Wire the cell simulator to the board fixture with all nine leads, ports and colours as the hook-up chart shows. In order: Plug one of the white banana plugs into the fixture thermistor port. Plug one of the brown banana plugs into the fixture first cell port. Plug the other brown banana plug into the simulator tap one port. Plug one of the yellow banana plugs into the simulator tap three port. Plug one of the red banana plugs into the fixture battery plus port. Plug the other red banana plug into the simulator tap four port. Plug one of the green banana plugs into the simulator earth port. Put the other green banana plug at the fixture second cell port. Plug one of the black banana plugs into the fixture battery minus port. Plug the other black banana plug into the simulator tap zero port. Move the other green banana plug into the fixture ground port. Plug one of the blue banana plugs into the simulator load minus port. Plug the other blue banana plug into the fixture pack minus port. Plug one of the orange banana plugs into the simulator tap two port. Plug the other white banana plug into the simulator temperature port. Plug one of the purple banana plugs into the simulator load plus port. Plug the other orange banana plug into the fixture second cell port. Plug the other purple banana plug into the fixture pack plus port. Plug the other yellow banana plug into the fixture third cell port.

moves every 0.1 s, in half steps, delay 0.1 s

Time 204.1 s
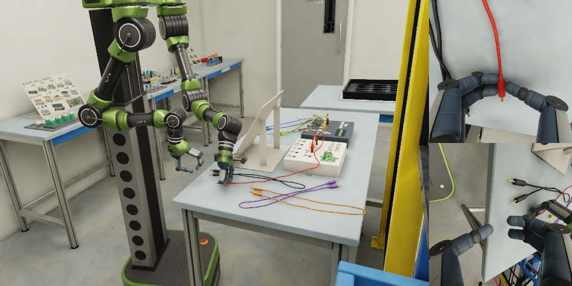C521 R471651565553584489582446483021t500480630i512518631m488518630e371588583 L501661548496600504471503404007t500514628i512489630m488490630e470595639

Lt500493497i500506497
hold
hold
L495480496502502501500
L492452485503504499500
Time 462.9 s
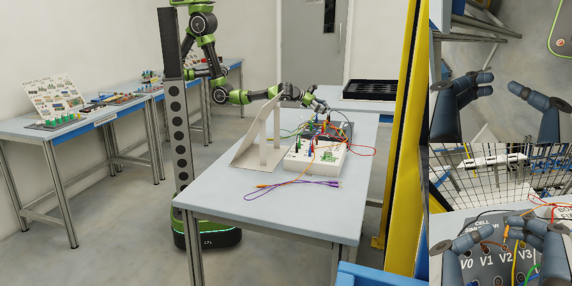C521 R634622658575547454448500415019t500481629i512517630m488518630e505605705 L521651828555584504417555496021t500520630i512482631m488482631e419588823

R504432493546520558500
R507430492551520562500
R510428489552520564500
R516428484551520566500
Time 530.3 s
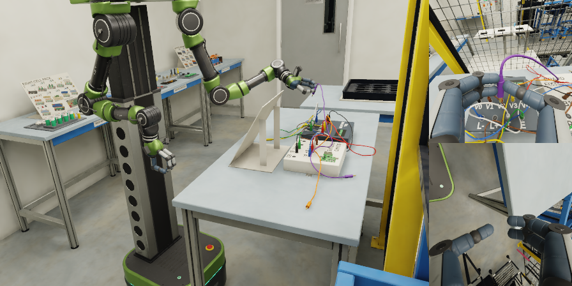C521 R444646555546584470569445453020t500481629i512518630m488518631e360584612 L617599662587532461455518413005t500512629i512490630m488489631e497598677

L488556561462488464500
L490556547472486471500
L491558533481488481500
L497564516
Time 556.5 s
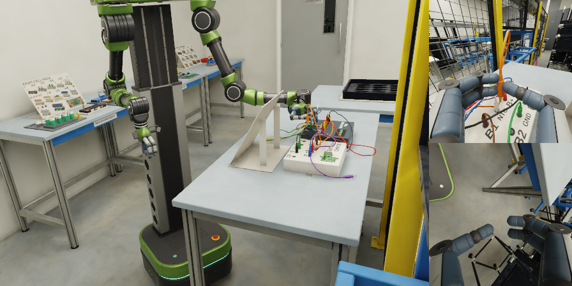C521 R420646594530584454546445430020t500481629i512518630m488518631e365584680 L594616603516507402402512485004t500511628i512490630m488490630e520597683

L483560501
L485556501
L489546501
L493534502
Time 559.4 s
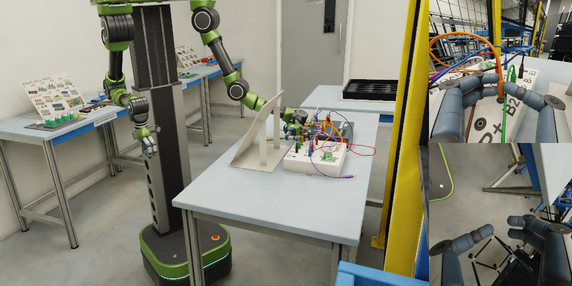C521 R419646594530584454546445430020t500481629i512518630m488518631e365584680 L589639604516505401402510485004t500511628i512490631m488490630e524596682

L497510508504500499500t500487491i500511493m500511493
L497516508t500486491i500512493
L496520505504500501500m500511493
L499520502
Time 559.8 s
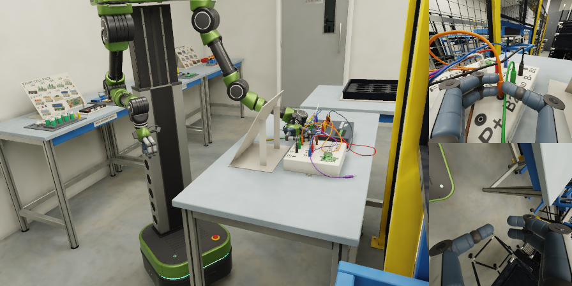C521 R419646594530584454546445430020t500481629i512518630m488518631e365584680 L589640605515507401402510485003t500510627i512490630m488490630e523596682

L497524501
L497524501
hold
hold
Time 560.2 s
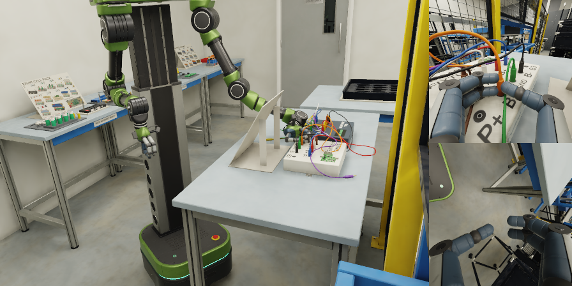C521 R419646595530584454546445430020t500481629i512518630m488518631e365584680 L589642605515507401402511485002t500509627i512489631m488490631e525595682

hold
hold
L499508502
L499502502
L499498502
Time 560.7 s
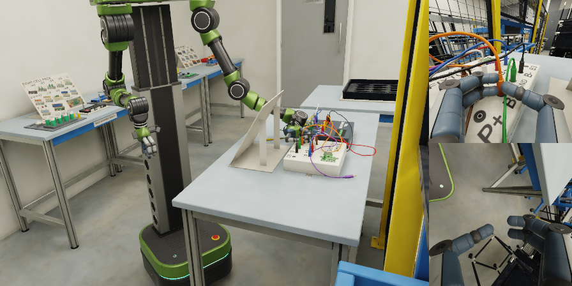C521 R419646595530584454546445430020t500481629i512518630m488518631e365584680 L589642605516508402402511485002t500509627i512490631m488490631e525595682

L499496502
L499494502
hold
hold
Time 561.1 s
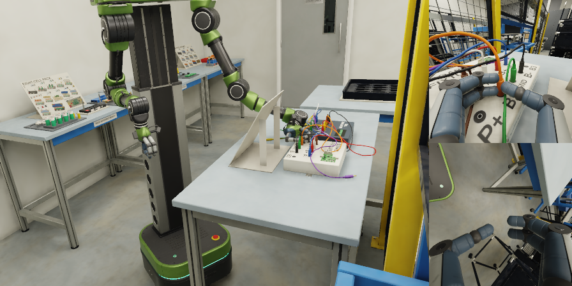C521 R420646594530584454546445430020t500481629i512518630m488518631e365584680 L589641604515508402402510485002t500509627i512490631m488490631e524596682

hold
L499500504t500490494i500511494m500510494
L499502504t500498498i500503497m500502497
Lt500508502i500494499m500493499
L498498506t500512503i500490500m500490500
L494486523t500512503i500490500m500489501
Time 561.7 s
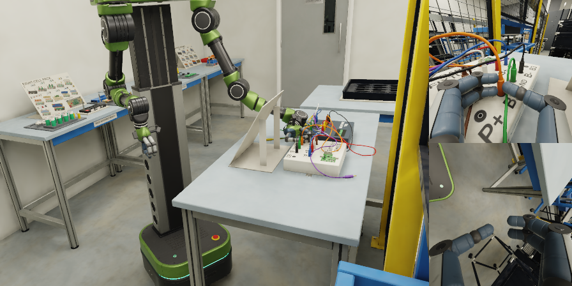C521 R420646594530584454546445430020t500481629i512518630m488518631e365584680 L589641605516508402402510485008t500513627i512487630m488488629e524595682

L498466544501500496500t500509502i500494501m500491501
L518434559503498486500t500506501i500498500m500494500
L543406561505496474500t500501500m500499500
L564384560508492465500t500498500m500502500
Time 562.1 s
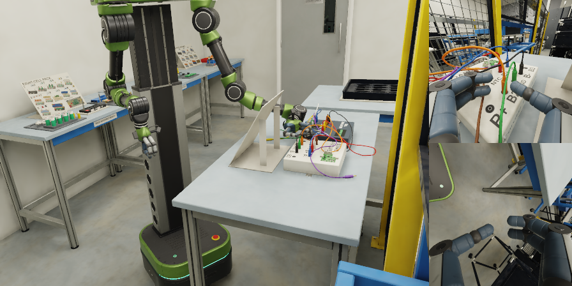C521 R420646594530584454546445430020t500481629i512518630m488518631e365584680 L591635612517508402402514485028t500524630i512480631m488477631e520597685

L574378557512490460500
L579378559515488456500
L583384560517488455500
L591394562519486456500
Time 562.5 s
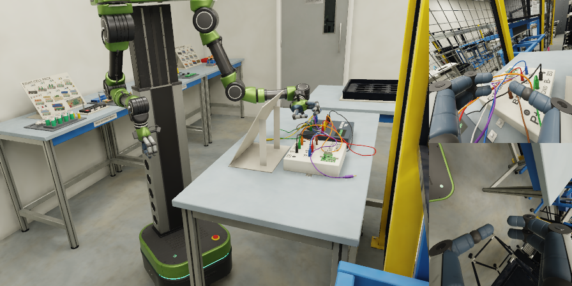C521 R420646594530584454546445430020t500481629i512518630m488518631e365584680 L604614622525511404410539481025t500522630i512480631m488480631e520597688

L600408561523486457500
L612426561527488458500
L623444561529490459500
L632464560532494462500
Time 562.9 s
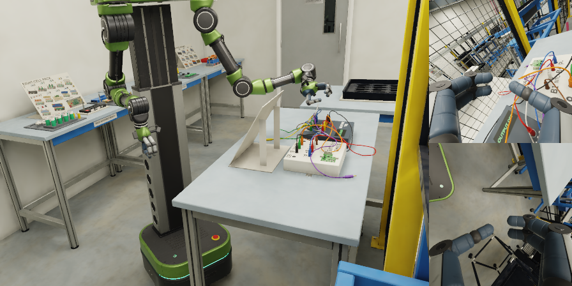C521 R420646594530584454546445430020t500481629i512518630m488518631e365584680 L622599633535517408424563483025t500522630i512480631m488480631e529594690

L639482558537498466500
L639496558542506470500
L634506560545512473500
L617512561549522479500
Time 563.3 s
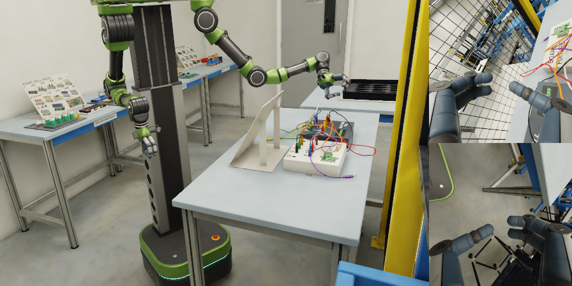C521 R420646594530584454546445430020t500481629i512518630m488518631e365584680 L647597643539529412439579499025t500522630i512480631m488480631e548582692

L595514562550528483500
L564510555546532490500
L533506547538530494500
L511500529526520498500
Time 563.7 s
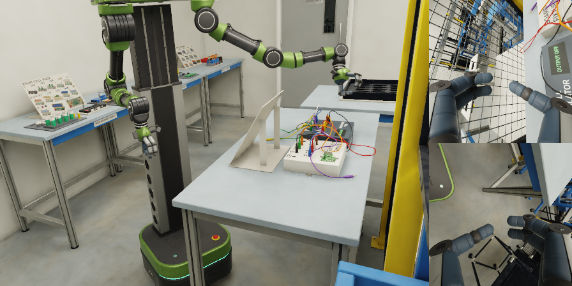C521 R420646594530584454546445430020t500481629i512518630m488518631e365584680 L663600654528548417449581530025t500522630i512480631m488480631e568559693

hold
hold
hold
hold
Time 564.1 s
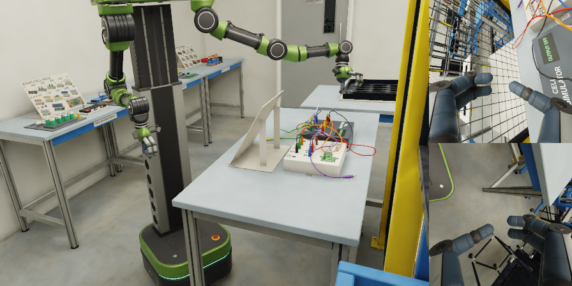C521 R420646594530584454546445430020t500481629i512518630m488518631e365584680 L664600657523555420452578540025t500522630i512480631m488480631e573549693

hold
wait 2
L494496500
hold
hold
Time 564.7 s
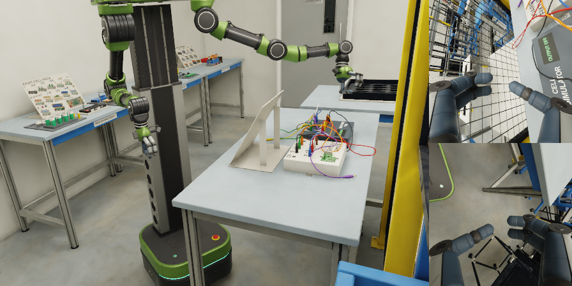C521 R420646594530584454546445430020t500481629i512518630m488518631e365584680 L664600657523555420451578540025t500522630i512480631m488480631e573550693

hold
hold
B502499499
B507495495
B514489488
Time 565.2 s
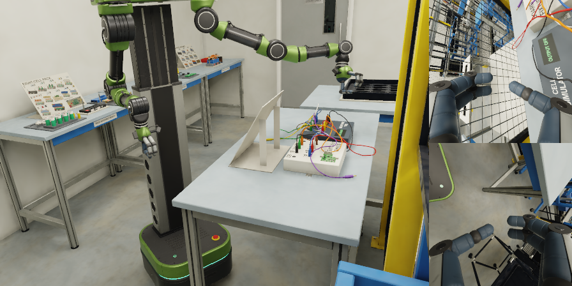C521 R420646594530584454546445430020t500481629i512518630m488518631e365584680 L663600656523555420451578540025t500522630i512480631m488480631e573550692

L496498494 B521482482
B528476476
B535470471
B541466466
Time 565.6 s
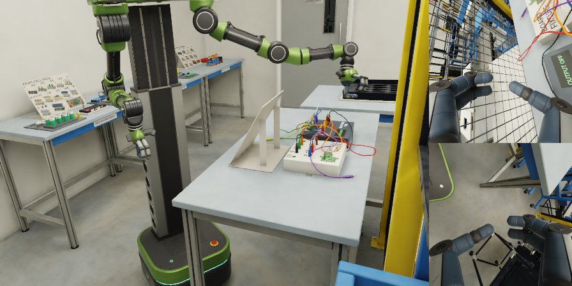C521 R413646583527584452541445427020t500481629i512518630m488518631e364584673 L660600630518555418454578543025t500522630i512480631m488480631e572551675

B545462462
B548459459
B551456456
B553454454
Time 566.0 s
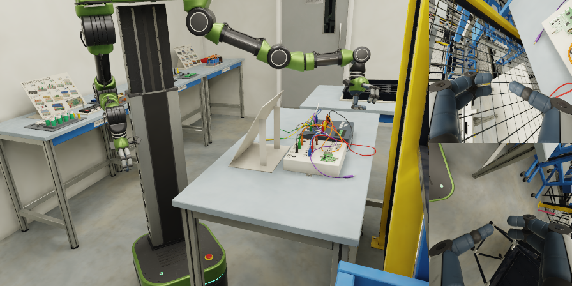C521 R398646560522584450533445423020t500481629i512518630m488518631e360584656 L649600579508555417459578548025t500522630i512480631m488480631e567551636

B554453454
B553454454
B552455455
B550457457
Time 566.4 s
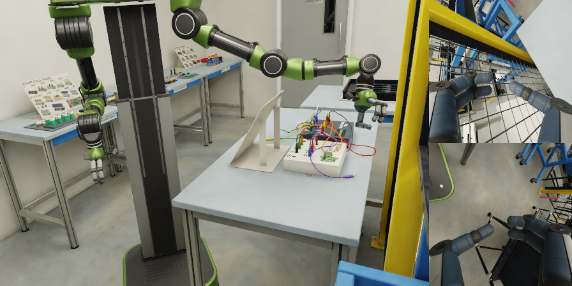C521 R377646536515584447522445419020t500481629i512518630m488518631e353584637 L629600520497556417466578553025t500522630i512480631m488480631e555551589

B547460460
B543463463
B538468468
B532473473
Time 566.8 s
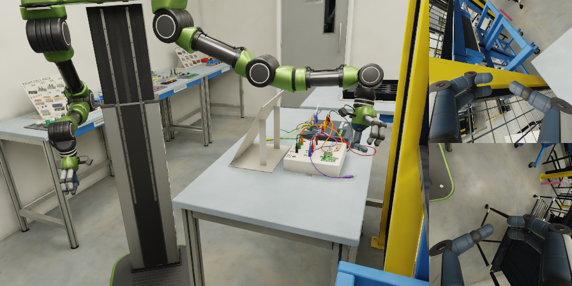C521 R357646518509584446513445417020t500481629i512518630m488518631e344583621 L605600474488555418472578557025t500522630i512480631m488480631e539550548

B525479478
B519485484
B511491491
hold
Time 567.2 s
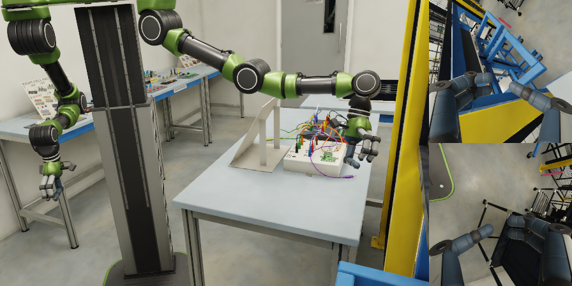C521 R346646509506584446508445417020t500481629i512518630m488518631e338583612 L591600451483556419476578558025t500522630i512480631m488480631e529550527

hold
hold
hold
hold
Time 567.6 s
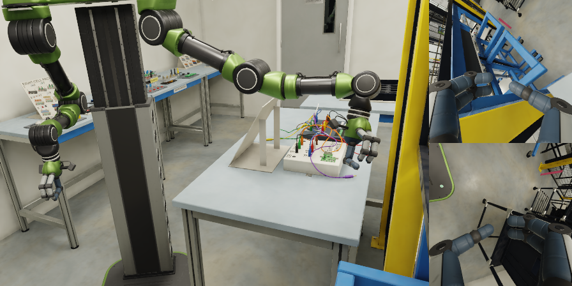C521 R346646510505584445508445417020t500481629i512518630m488518631e337583611 L591600452483555418475578558025t500522630i512480631m488480631e527550525

hold
hold
hold
hold
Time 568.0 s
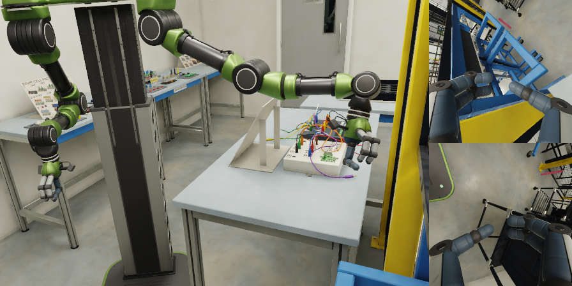C521 R346646509505584446508445417020t500481629i512518630m488518631e338584611 L591600450483555419476578558025t500522630i512480631m488480631e527550525

hold
hold
hold
hold
